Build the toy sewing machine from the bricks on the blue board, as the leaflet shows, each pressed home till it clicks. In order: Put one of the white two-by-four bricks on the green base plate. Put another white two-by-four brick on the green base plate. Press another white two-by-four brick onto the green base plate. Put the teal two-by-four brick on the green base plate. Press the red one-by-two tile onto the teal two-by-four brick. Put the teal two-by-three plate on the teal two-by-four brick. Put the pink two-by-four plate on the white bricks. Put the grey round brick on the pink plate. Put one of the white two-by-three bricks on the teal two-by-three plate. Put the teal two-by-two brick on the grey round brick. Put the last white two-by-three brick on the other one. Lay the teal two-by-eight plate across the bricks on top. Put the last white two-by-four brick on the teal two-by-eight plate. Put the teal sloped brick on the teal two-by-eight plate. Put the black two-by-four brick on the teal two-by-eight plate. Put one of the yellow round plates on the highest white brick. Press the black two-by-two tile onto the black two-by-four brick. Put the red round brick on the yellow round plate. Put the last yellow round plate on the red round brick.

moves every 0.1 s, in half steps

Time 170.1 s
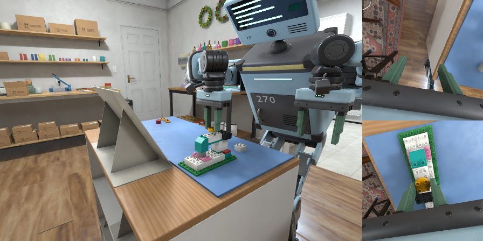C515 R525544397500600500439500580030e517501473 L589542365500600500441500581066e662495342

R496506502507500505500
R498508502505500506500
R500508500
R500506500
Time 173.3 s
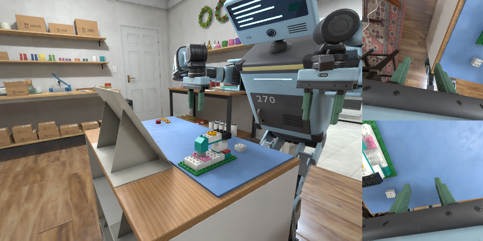C515 R514533440499600501439499580049e500494511 L588530365500600500441500581049e661491343

R476486599
R474486599
R475486595500500498500
R477488589
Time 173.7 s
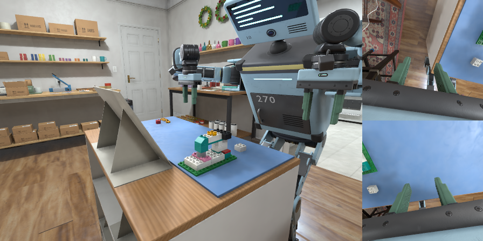C515 R508530461500600500439500580049e499495533 L588530365500600500441500581049e661491343

R482496576
R486502558502500498500
R491510533
R495514513
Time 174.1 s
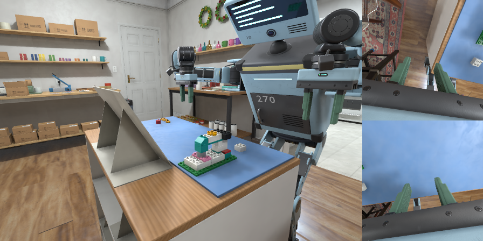C515 R506531472501600500439500580049e501497545 L588530365500600500441500581049e661491343

R498512502
hold
hold
hold
B499497500
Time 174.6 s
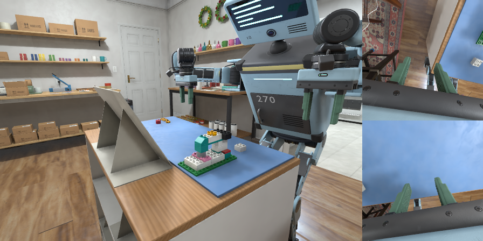C515 R506532472501600501439500580049e501497546 L588530365500600500441500581049e661491343

B499491501
B499483502
B498477502
B498477502
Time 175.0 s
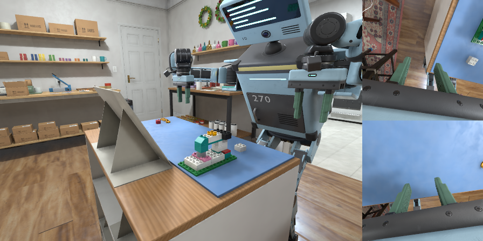C515 R501532478501600501439500579049e497497551 L585530371500600500441500581049e658491348

R500500502 B499483502
hold
hold
hold
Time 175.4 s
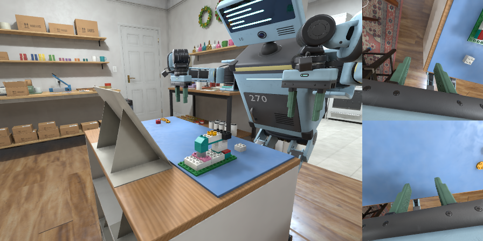C515 R500532479501600501439500579049e495497554 L583530373500600500440500580049e656491352

hold
hold
hold
hold
